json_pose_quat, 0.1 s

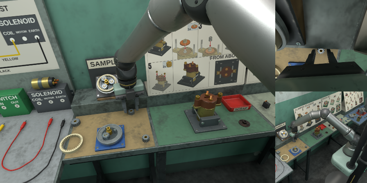R 597 286 29, 0 0 -100, 13 -99 0, 38. Camera 55 283 488, 82 -5 -57, -11 -99 -7
{"arm": {"position": [0.597, 0.286, 0.029], "rotation": [0.002, -0.998, -0.064, 0.000], "gripper": 0.038}}

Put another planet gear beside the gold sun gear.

{"arm": {"position": [0.597, 0.286, 0.017], "rotation": [0.003, -0.998, -0.064, -0.001]}}
